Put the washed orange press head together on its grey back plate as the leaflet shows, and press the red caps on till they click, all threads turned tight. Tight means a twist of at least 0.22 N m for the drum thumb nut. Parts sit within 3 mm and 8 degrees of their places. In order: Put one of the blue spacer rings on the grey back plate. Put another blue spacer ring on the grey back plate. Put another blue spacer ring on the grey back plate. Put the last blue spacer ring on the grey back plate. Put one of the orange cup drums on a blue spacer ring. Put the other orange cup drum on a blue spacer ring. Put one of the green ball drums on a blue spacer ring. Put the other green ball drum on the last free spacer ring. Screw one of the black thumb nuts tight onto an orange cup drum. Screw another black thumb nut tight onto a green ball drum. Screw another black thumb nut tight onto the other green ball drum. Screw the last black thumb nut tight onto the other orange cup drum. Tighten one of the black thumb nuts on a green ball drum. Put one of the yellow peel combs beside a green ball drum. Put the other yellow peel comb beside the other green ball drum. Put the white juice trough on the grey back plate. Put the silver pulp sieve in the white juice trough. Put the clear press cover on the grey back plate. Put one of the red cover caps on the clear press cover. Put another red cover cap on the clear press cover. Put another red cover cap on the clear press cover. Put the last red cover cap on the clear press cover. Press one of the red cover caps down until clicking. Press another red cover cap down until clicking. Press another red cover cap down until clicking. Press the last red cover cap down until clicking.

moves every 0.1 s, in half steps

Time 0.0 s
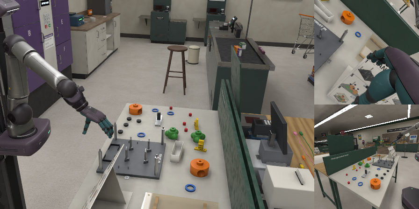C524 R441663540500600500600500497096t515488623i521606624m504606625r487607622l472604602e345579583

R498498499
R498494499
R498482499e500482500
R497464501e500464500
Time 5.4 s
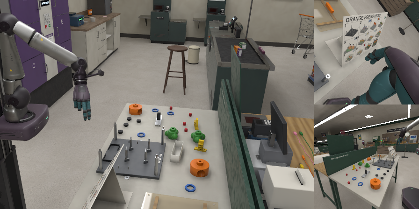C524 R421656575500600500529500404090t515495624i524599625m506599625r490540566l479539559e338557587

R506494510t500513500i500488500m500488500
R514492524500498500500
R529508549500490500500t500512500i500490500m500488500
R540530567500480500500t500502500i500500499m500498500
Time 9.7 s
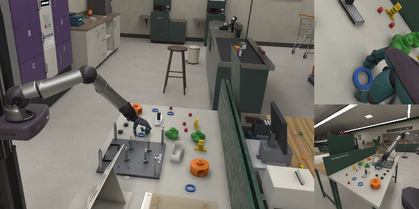C524 R483737672500600500592500539057t515511624i524582625m506583625r490540566l478540559e415621614

hold
hold
Rt500506500i500495500m500495500
R497500498500498500500
hold
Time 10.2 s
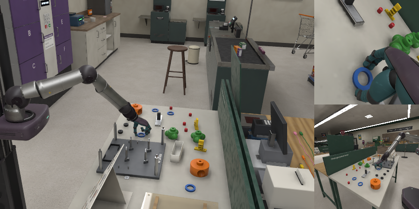C524 R483737672500600500592500539053t515513624i524581625m506581625r490540566l478540559e415621615

R497500498500500500500t500504500i500495500m500496500
Rt500504500i500495500m500496500
Ri500495500m500496500
Rt500499500i500495500m500501500
Rt500504500i500499500m500499500
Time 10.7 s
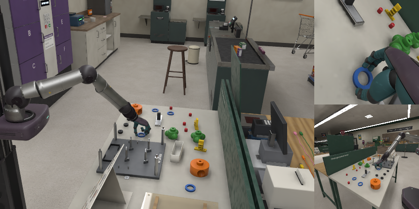C524 R483736672500600500592500539046t515515624i524576626m506576625r490540566l478540559e415621615

Rt500509499i500497499m500497499r500500497l501500498
Rt501510499m500496499
R498492496t501510498i499496499m500496499r500500497l501500497
R496476495t501509499i499496500r500500497
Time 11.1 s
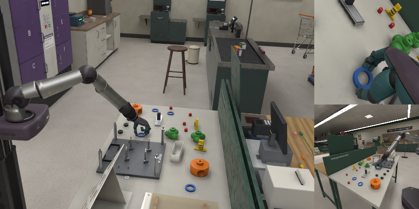C524 R483736672500600500592500540044t515517624i524575625m506576625r490540563l479540557e415621615

R494458483500508500500r500500497l500500498
R488444461500520500500m500495499r500500497l500500498
R482436434500538500500
R477428411500554500500r500501497l500501498e459412499
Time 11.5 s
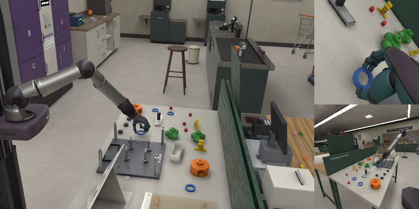C524 R482729666500600500595500530044t515517624i524575626m506576625r490540560l479540555e412612614

R474424397500568500500e457412491
R472422385500574500500e457416482
R469424381500578500500r500501498l500501498e460424477
R470426379500578500500
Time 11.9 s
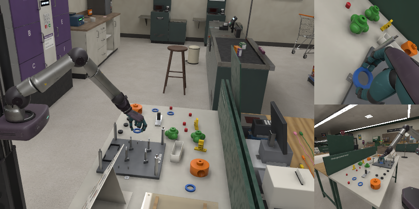C524 R478718651500600500600500496044t515517624i524575626m506576625r490541558l478541553e404597613

R468434378500578500500
R469442374499578502500r499501499
R471478386499566502500
R478532414499544502500
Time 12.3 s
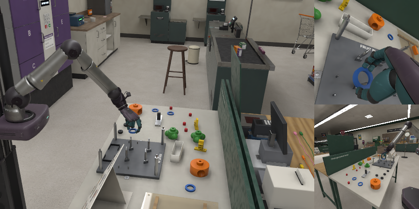C524 R472706628501600501586500448044t515517624i524575626m506576625r490542556l478542551e398588608

R484578447499522502500e531542513
R492598474e540560523
R496590491e536560525
R498570496e528552523
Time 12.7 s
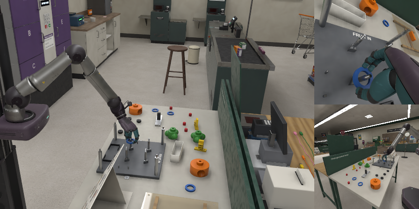C524 R471721622500600500580500440044t515517624i524575626m506576625r490542556l478542551e404595611

R497546498
R497524498
hold
hold
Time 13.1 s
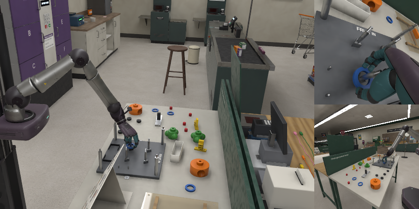C524 R471727622500600500580500440044t515517624i524575626m506576625r490542556l478542551e406600613

hold
R499502497
R499506497503500499500
R499510497
R498514499
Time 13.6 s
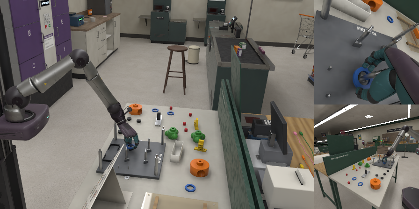C524 R471728622500600501580501440044t515517624i524575626m506576625r490542556l478542551e406600613

R497516498
R498518499
R498516499
R498514499
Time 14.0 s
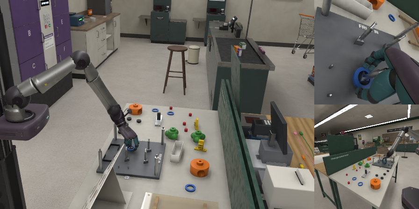C524 R471731622500600501580501440044t515517624i524575626m506576625r490542556l478542551e407603614

hold
hold
R498500496
hold
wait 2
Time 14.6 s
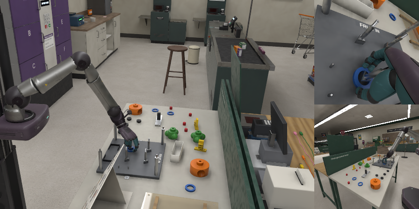C524 R471732622500600501580501440044t515517624i524575626m506576625r490542556l478542551e408604615

R498498499t500507499m500497499
Rt500502500i500499500m500499500
Rt500499500i500501500m500501500
R498494499t500497500i500503500m500503500
R498482499t500495500i500505500m500505500
R497464501t500494500i500508500m500507500r500500503l500499501
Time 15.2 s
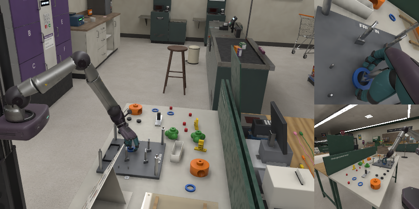C524 R471731622500600501580501440052t515513624i524579626m506580625r490542556l478542551e407603615

R496442507t500496500i500505500m500504500r500499504l501498505
R494426519r500498507l500499504
R490422545r500500504l500499503
R485424570r500501503l500500502e475466499
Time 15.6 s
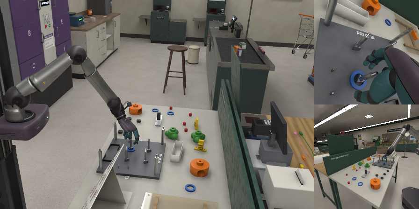C524 R470721625500600501580501440058t515510624i524583626m506583625r490541562l478540556e403596613

R484430585r500500502
R484436588t500501500r500500502l501500502
R486446577
R487456566r500499501l500500502
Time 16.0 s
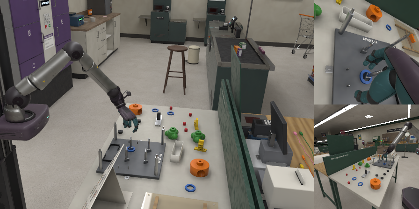C524 R468709641500600501580501440058t515510624i524583626m506583625r490541565l479540558e399592615

R491472541r500499501l500500501
R494486519l500500501
hold
Rr500500501
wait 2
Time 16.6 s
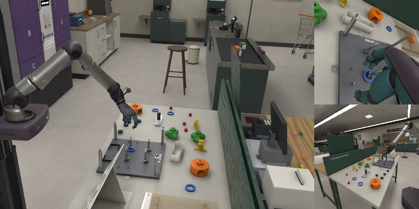C524 R467707645500600501580501440058t515510624i524583626m506583625r490540566l478540559e398591617

B502502500
B507507499
B515514497
B524522495
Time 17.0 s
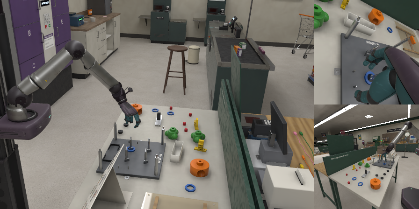C524 R470706647500600501580501440058t515510624i524583626m506583625r490540566l478540559e401591619

B532530493
B539536492
B544540491
B547544491
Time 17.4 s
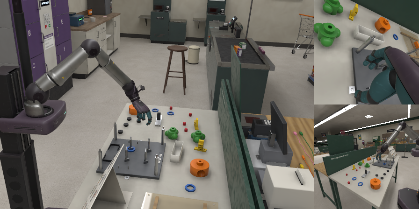C524 R490707659500600501578501438058t515510624i524583626m506583625r490540566l478540559e418591631

B550546490
B551547490
B551547490
B549545490
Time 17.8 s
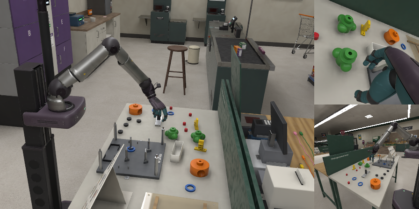C524 R511707671500600501577501436058t515510624i524583626m506583625r490540566l478540559e441591647

B546542491
B541538492
B535533493
B529527494
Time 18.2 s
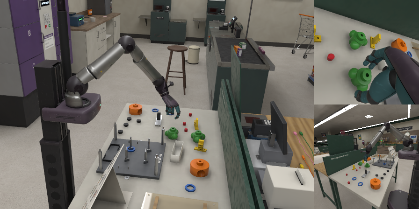C524 R533707683500600501575501434058t515510624i524583626m506583625r490540566l478540559e460591659

B521520496
B513512497
hold
hold
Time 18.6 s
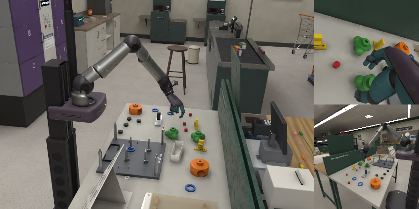C524 R539707686500600501575501433058t515510624i524583626m506583625r490540566l478540559e467590663

hold
hold
hold
hold
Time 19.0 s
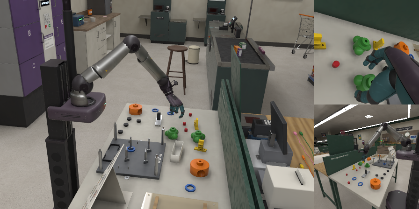C524 R538707686500600501575501433058t515510624i524583626m506583625r490540566l478540559e467591663

hold
hold
R496488507
R495480520500496500500
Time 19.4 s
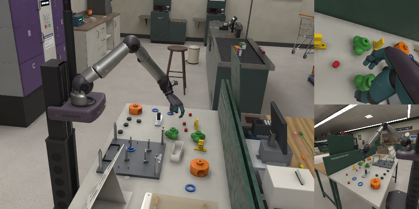C524 R538706686500600501575501433058t515510624i524583626m506583625r490540566l478540559e467591663

R495486545500482500500
R492500569500466500500
R490518594500446500500
R488528609500432500500
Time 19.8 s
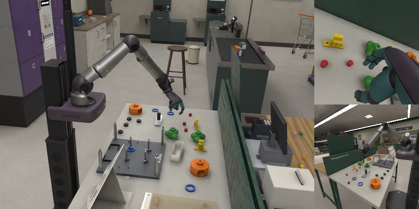C524 R538706696500600501585501447058t515510624i524583626m506583625r490540566l478540559e466591666

R487534615500424500500e509526524
R485536618500420500500e515532522
R487536619501418498500e519536520
R487538619501416498500e521544519
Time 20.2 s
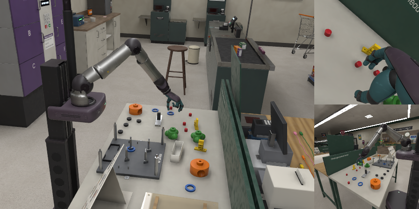C524 R536713719499600500600501496058t515510624i524583626m506583625r490540566l478540559e468596670

R487540619501416498500e526552515
R488540618501418498500e533562510
R488542618501418498500
R490542614503420499500
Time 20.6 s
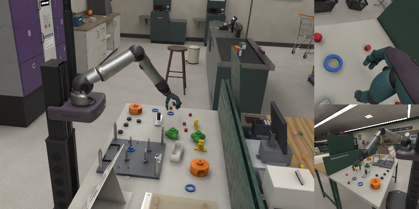C524 R534720740499600499590501543058t515510624i524583626m506583625r490540566l478540559e473605672

R490542605503432499500
R493540588503448499500
R494538563501468498500
R497538537
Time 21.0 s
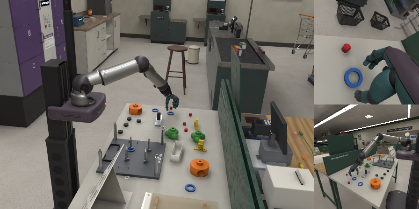C524 R534727754500600499574501568058t515510624i524583626m506583625r490540566l478540559e480621671

R497526517
hold
hold
hold
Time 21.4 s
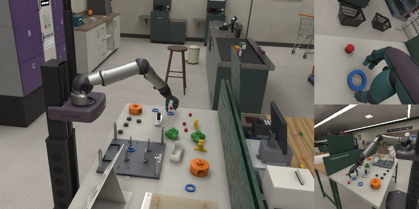C524 R534730756500600499573500568058t515510624i524583626m506583625r490540566l478540559e481625673

R496514500
R496528500
R496538500
R497532498
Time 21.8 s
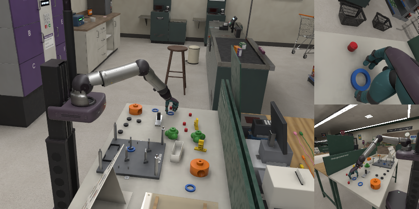C524 R533734756500600499573500568058t515510624i524583626m506583625r490540566l478540559e480627674

R498520496
hold
hold
R498500496500498500500t500505500i500495500m500495500
hold
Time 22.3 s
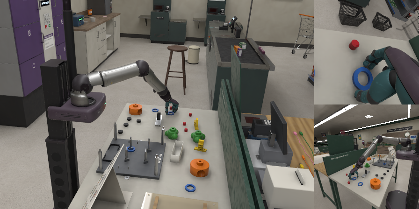C524 R533736756500600500573500568056t515511624i524583626m506582625r490540566l478540559e480629675

Rt500505500
R497498498t500504500i500495500m500495500
R497500498500502500500t500504500i500495500
Rt500504500i500495500m500499500
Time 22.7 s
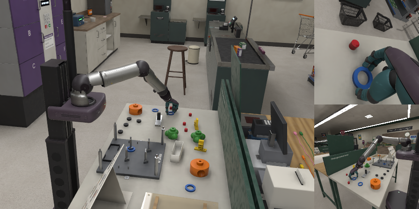C524 R533736756500600500573500569047t515515624i524577626m506577625r490540566l478540559e481629675

Rt500499500i500494500m500501500
Rt500501500i500499500m501500500
R497500498t500505499i499497499m500497499r500500499
Rt501511499i499496499m500495499r500500497l501500497
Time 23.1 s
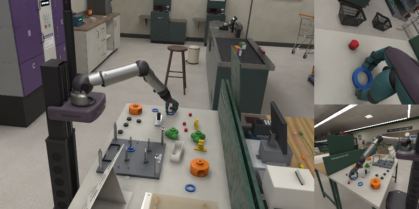C524 R533736756500600500573500568046t515515624i524576626m506577625r490540566l478540559e480629675

R497490498t501510499e506504490
R497476498i500495499r500500497e505494487
R496452491r500500497l501501498e504472477
R495430481l501501498e500448472
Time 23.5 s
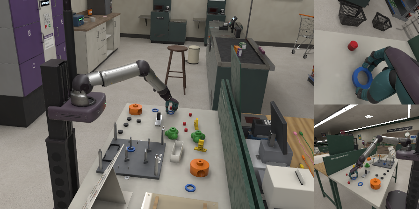C524 R533734756500600500573500568044t515516624i524575625m506576625r490540562l479540556e481627673

R488416461r500500497l500500498e496424459
R480414433r500500497l500500498e490406446
R475420407e484398435
R470432388t500509499r500501497l500501498e475396431
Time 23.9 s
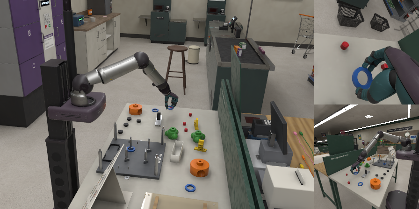C524 R531722749501600500573500568044t515516624i524575625m506576625r490540559l479540554e479612665

R466444379e469402434
R465458372e463408440
R464466369r500501499l500501499
R462474365e467434428
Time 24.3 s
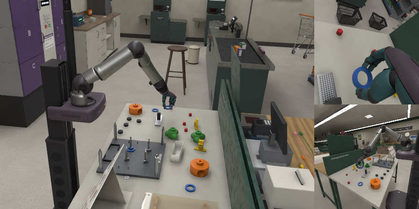C524 R526711726501600500573499568044t515516624i524575625m506576625r490541557l478541552e472595655

R462478365e484456392
R460484364r499501499e493476363
R462484365e486482360
R461486367
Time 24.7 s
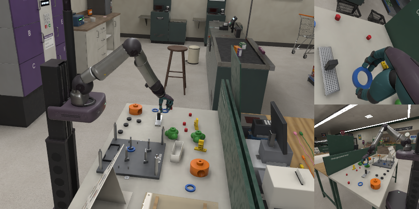C524 R520708703500600500573500568044t515516624i524575625m506576625r490542556l478542551e470589634

R461486367
R462486365
R464486366
R464486366
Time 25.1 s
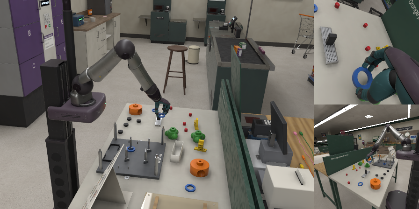C524 R513706681501600500573500568044t515516624i524575625m506576625r489542556l478542551e462586613

R464486366
R464486366
R464488366
R464490366
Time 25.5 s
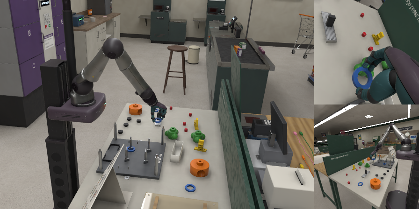C524 R507703658501600500573499568044t515516624i524575625m506576625r489542556l478542551e449582600

R464492366e429474464
R464494366e432480466
R464502366e439490465
R463510368e447500463
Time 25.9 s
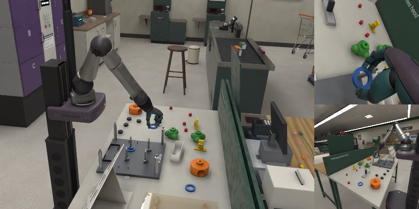C524 R502702638501600500573499568044t515516624i524575625m506576625r489542556l478542551e437579593

R469534385e469522450
R476568417e495556428
R486594453e515586417
R493602480e524600417
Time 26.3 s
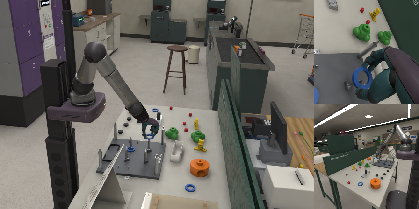C524 R497712619500600500573500568044t515516624i524575625m506576625r489542556l478542551e434586582

R497590494
R497572501
R497548501
hold
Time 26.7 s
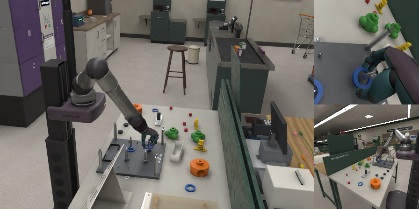C524 R497725618500600500573500568044t515516624i524575625m506576625r489542556l478542551e437600572

R499508502
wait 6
R497500501
hold
hold
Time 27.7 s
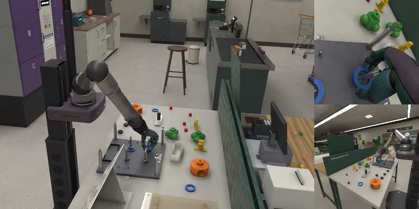C524 R497727619500600500573500568044t515516624i524575625m506576625r489542556l478542551e437602571

R496502502496500500500
R496506502494500499500
R498510503494500499500
R499514502
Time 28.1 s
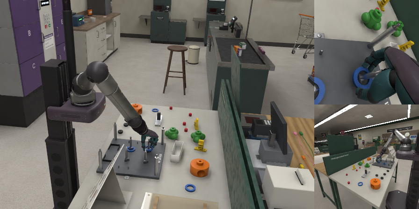C524 R497728619501600497573502568044t515516624i524575625m506576625r489542556l478542551e438603571

R499516502t502509499i499496500
R497518501
R497518501
R497516501
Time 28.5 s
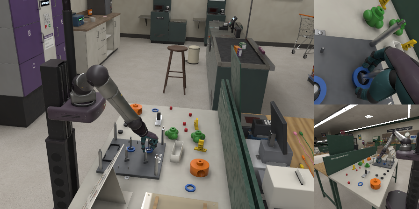C524 R496731619501600497573502568044t516516624i524576626m506576625r489542556l478542551e438606569

R499510502
hold
Rt499509498i499495499
hold
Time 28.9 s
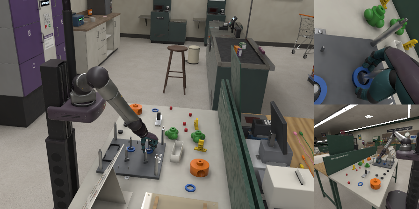C524 R497732619501600497573502568044t516516624i524575625m506576625r489542556l478542551e438608568

hold
Rt500504500i500498500m500498500
R497498501500498500500t501500500i501500500m500499500
Rt501498500i500502500m500502500
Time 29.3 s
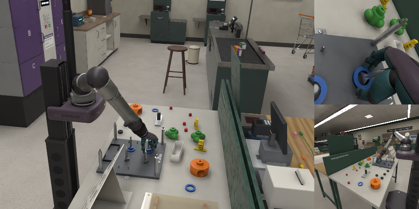C524 R496732619501600497573502568046t515515624i524576625m506576625r489542556l478542551e438608568

R497494501500500500500t501496500i500505500m500504500
R499478502t500494500i499508500m500507500r500499502l500499501
R499458506500500500500t500496500i500506500r501497503l501498505
R501434519500496500500r500498506l500499503
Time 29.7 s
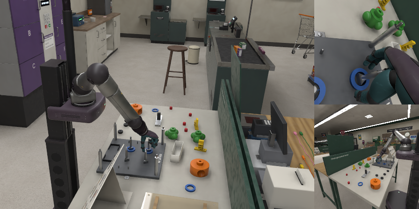C524 R496729619501600497573502568057t516510624i523583625m506582625r490541558l478541553e438604570

R499420538500492500500r500499504l501498504
R501422570500486500500r500500503l501498503
R503436599500480500500t499500500r500500502l501499504
R504460622500476500500r500500502l500500502
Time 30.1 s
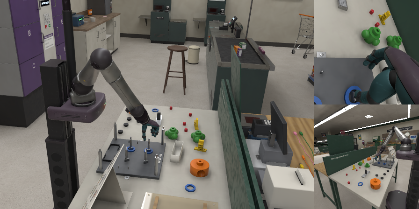C524 R497716631501600497567502574058t515510624i524583625m506583625r490540563l479539558e440591581

R502478633500472500500r500500502l500500502
R502490637502472501500r500500502
R502496637502472501500r500500502
R504498638502472501500
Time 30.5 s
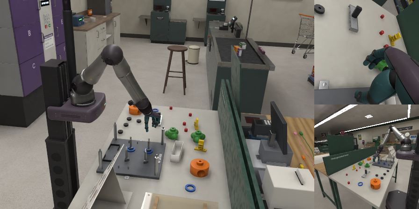C524 R498714654501600497554502584058t515510624i524583625m506583625r490540565l478539559e451588593

R504498638502472501500e567508580
R505498636501472498500e564508590
R503498635501472498500e557506597
R503500635501470498500e553502613
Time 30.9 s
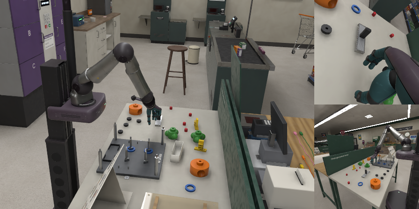C524 R500714678501600498539502592058t515510624i524583625m506583625r490540566l478539559e463589608

R502500637502470501500e545502623
R502498637502470501500e535502628
R502498637502472501500e527504631
R503498635502472501500e518508630
